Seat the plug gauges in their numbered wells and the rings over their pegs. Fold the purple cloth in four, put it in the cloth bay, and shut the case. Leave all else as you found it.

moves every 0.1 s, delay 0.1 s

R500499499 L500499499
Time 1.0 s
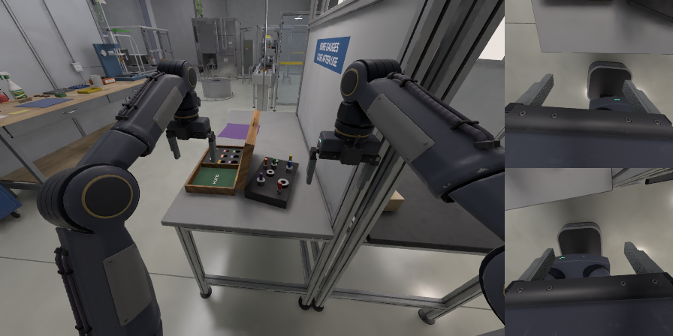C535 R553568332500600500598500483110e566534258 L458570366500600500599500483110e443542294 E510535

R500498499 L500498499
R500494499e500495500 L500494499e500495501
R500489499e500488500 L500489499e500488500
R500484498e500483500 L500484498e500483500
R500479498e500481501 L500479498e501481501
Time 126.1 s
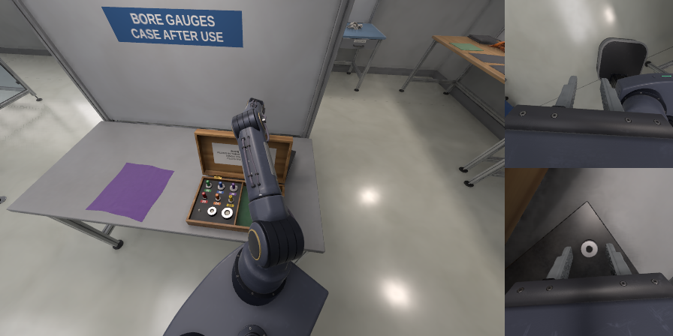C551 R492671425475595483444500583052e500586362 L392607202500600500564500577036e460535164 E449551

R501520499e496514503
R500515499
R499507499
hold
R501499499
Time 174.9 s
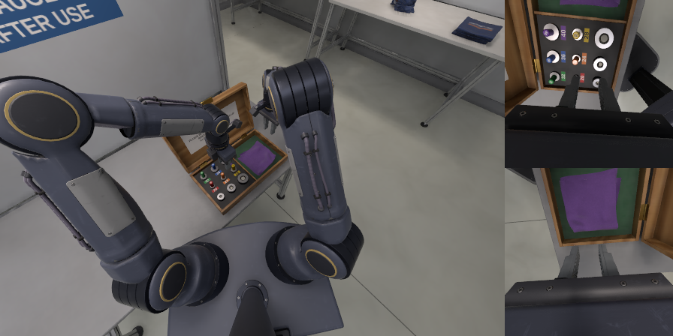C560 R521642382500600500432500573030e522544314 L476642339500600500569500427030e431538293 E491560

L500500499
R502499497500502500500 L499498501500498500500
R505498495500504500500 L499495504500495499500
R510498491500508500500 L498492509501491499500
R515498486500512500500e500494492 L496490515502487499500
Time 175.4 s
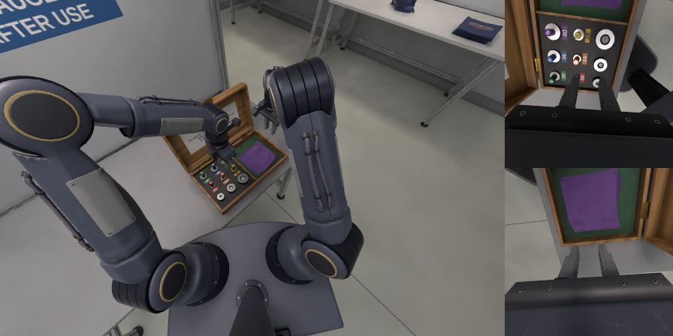C560 R523642381500600500435500576030e523543312 L475641341501600500572499431030e431538293 E491560

R519498483500515500500e501493491 L495488519502484499540
R521498482500516500500e503492490 L495487521502483499540
R521498482500516500500 L495486521503483499540
R521497482500517500500 L494486521503482498540
R521497482500517500500 L493486521503482499539
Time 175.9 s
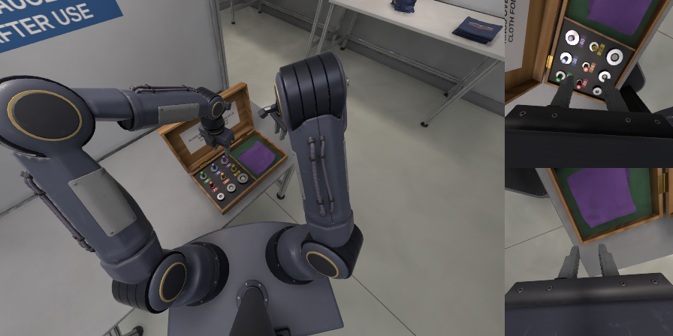C560 R533641372500600500460500592030e525538306 L472634352502600505590500457060e432538292 E491560

R521496482500516500500 L493487520503483499500
R522496482500517500500 L494486520503482499500
R522496482500517500500 L493485520503482500500
R521495482500517500500e501495492 L494485521503483500500
R521495482499516499500e500495492 L493486520503483500500
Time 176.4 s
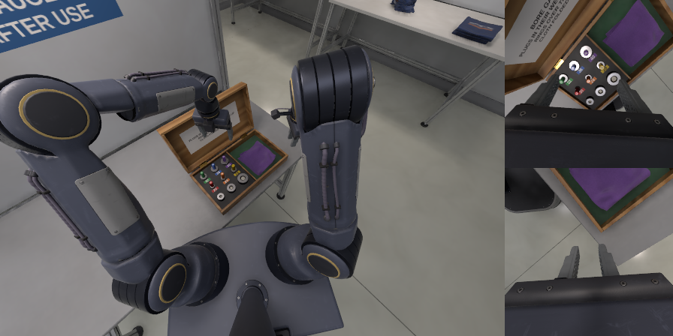C560 R545639362499600500491500600030e528534300 L468626364501599510599500490092e434538294 E491560

R521495482499517499500e503495492 L492485520503482500500
R522495482500517500500e504495492 L493484519503482501500
R522495482500516500500 L493485519503482501500
R521495483500516500500 L492485519504483501500
R521495483500517500500 L492484519503483501500
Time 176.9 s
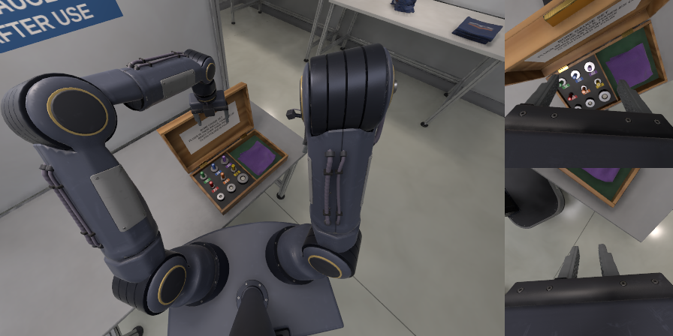C560 R557637353500600500523500597030e531530295 L464619375496599515597500524092e439539297 E491560

R521494482500517500500 L492484519503482501500
R521494482500517499500 L492484519503482501500
R521495483500516499500e500499496 L492485518503483502500
R521496483500516500500e500499498 L491485518503483502500
R520496483500515500500 L491486518503483502500
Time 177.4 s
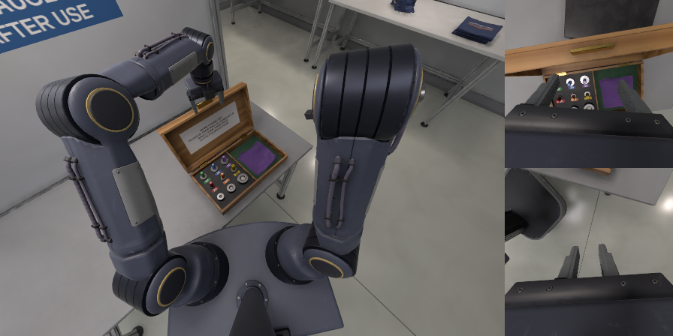C560 R569634344500600500553500585030e533528291 L460610386488598518584501555092e445543302 E491560

R517498486499512500500 L493489516502487501500
R513502489499507500500 L494494513501493501500
R509503492500503500500 L494497509501496501500
L497499503
L499499499500500500500
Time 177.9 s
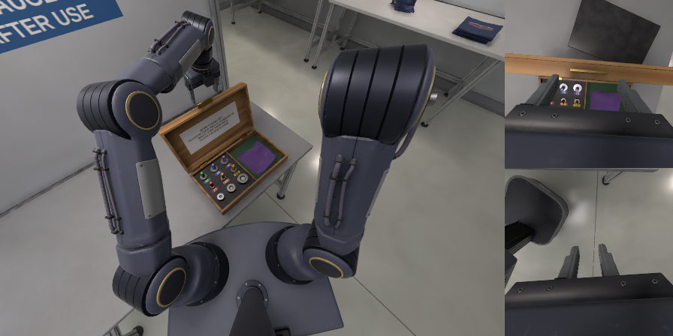C560 R576635338500600500566500575030e535528291 L456606394483597518573500569092e448548307 E491560

hold
hold
hold
hold
R499499498
hold
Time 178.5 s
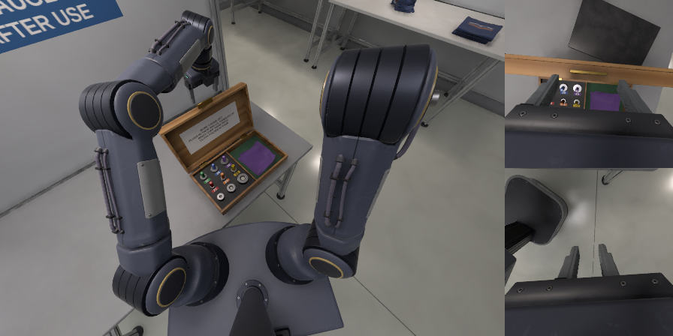C560 R576635338500600500566500576030e535528291 L456606394483597517573501569092e448548307 E491560

hold
hold
L498505499
L496511500
L495517501501501500500
L496520502
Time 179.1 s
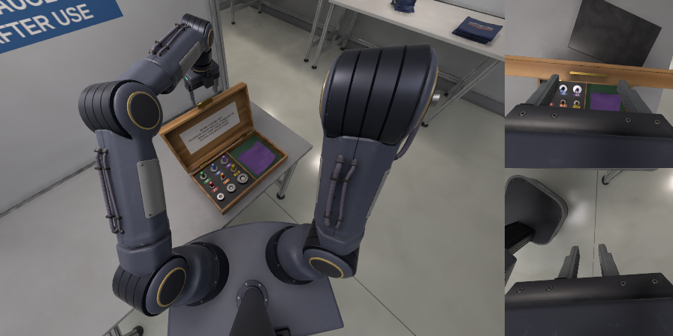C560 R576635338500600500566500576030e535528291 L455610394483597518573500568092e447548308 E491560

L497516502
L497512501
L498507500
hold
hold
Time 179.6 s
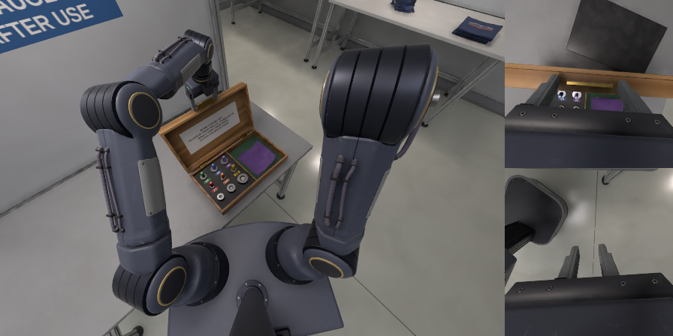C560 R576635338500600500565500576030e535528291 L454617396483597518573500568092e447550309 E491560

L500499499500500500497
hold
L500499498
hold
L500499499500500500497
hold
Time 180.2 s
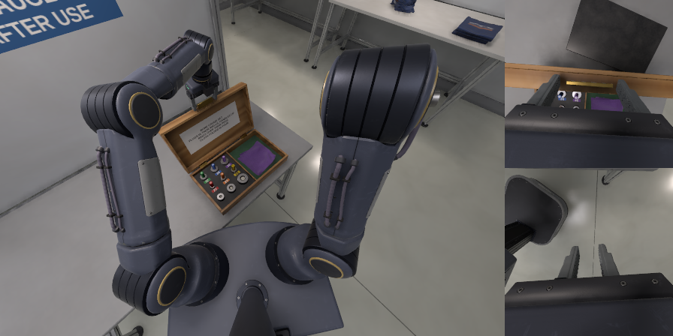C560 R576635338500600500565500576030e535528291 L454617396483597518573500568087e447550309 E491560

L500499499500500500497
L499499498
L499499498500500500497
hold
L500500499500500500497
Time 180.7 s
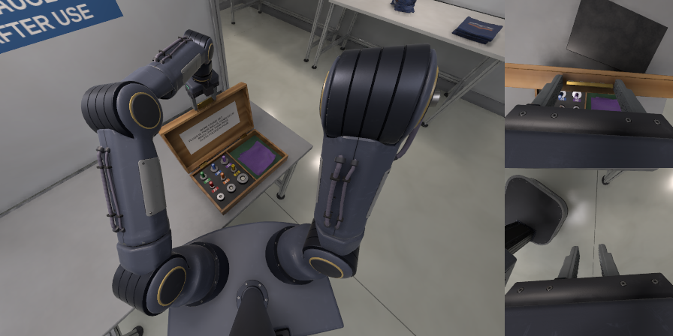C560 R576635338500600500565500576030e535528291 L454617396483597518573500568081e447550309 E491560

hold
L500499499501500500497
hold
L500499498500500500497
hold
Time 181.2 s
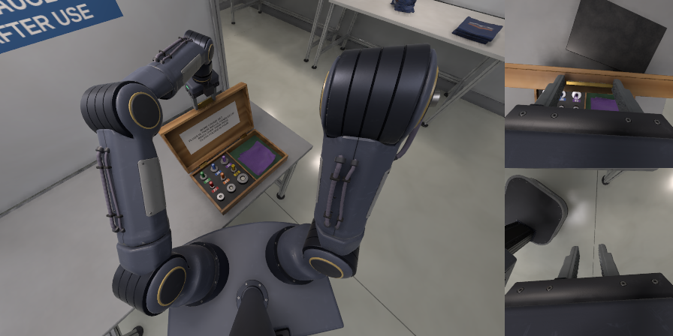C560 R576635338500600500565500576030e535528291 L454617396483597518573500568072e447550309 E491560

L499499499500500499497
L499499499
L498499499500500500497
hold
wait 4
L504497492501499501500e499497497
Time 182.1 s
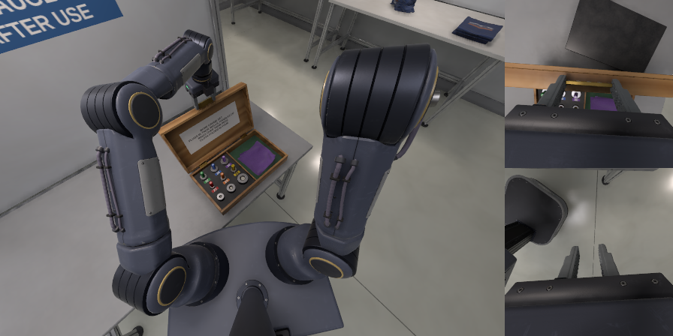C560 R576635338500600500565500576030e535528291 L454617396484597518573500568070e446550309 E491560

L512495485501499502500e502490491
L521494475501499502500e507484484
L529494467501499502500
L532497463
L533501463501500501500
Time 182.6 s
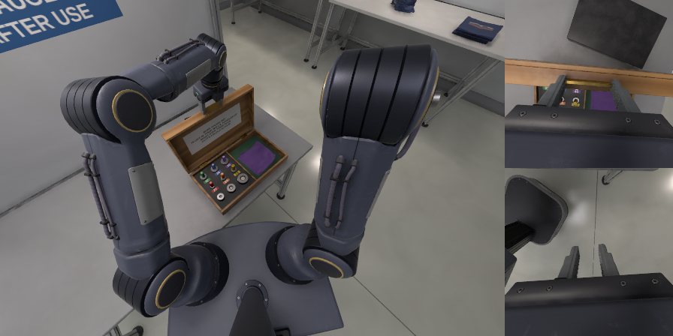C560 R576634338500600500565500576030e535528291 L466614383480596521572500569070e450541299 E491560

L532506464501500502500
L532509464
L530513466501501501500
L529517466501501502500
L528521467500500502500
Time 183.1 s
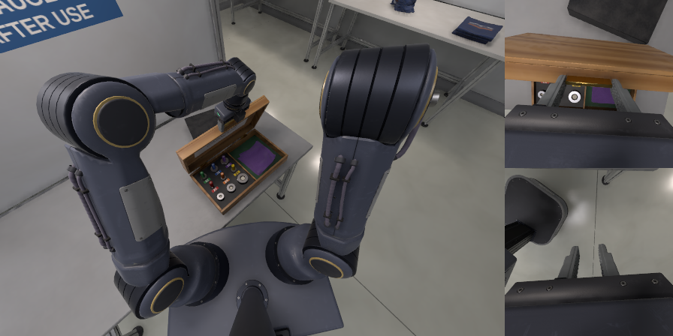C560 R576635338500600500566500576030e535528291 L484620364478594525573500568070e457534290 E491560

L527524469501499502500
L525526472501500502500
L524529473501500502500
L522532475
L521535476502500501500
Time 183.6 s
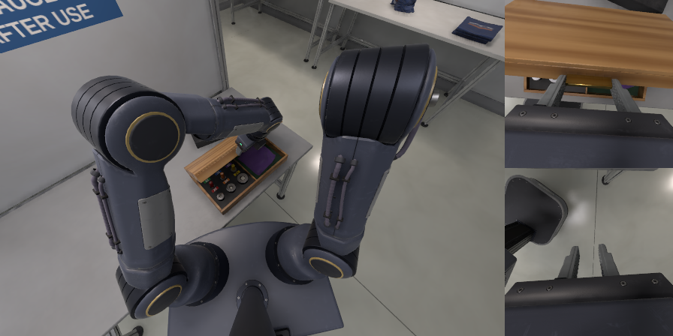C560 R576635338500600500566500576030e535528291 L497633350475593526573500569070e466535287 E491560

L518536479502500502500e527511504
L516538481501500502500
L513540484501500502500
L511540486501500502500
L508535490
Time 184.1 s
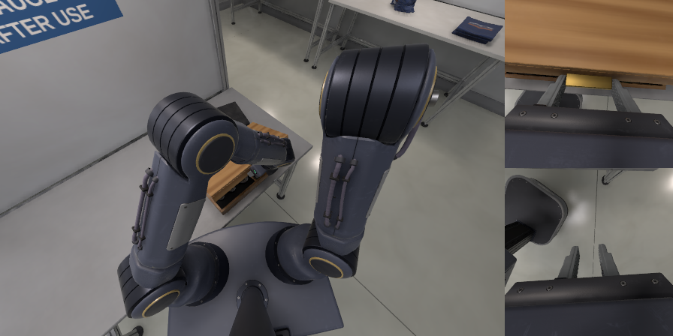C560 R576635338500600500566500576030e534528291 L508658339472591530573500568070e486544289 E491560

L505530492501500501500
L503523495
L502518496500499501500
L501513497
L500510498500500501500
